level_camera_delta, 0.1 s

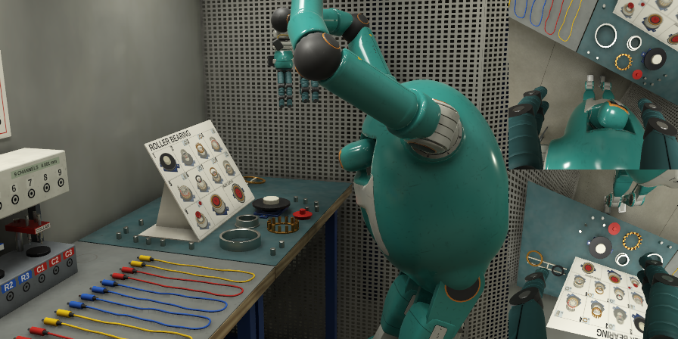R 82 234 1852, -1 100 0, 3 0 -100, 126, tips 0 -75 146, 12 74 147, -12 74 147. L 122 173 1488, -2 100 0, -3 0 100, 126, tips 0 75 145, 12 -74 147, -12 -74 147. Base. Camera 577, -1 24 97, 100 3 0

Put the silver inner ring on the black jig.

R496503499500500499500 L495503500501500498500
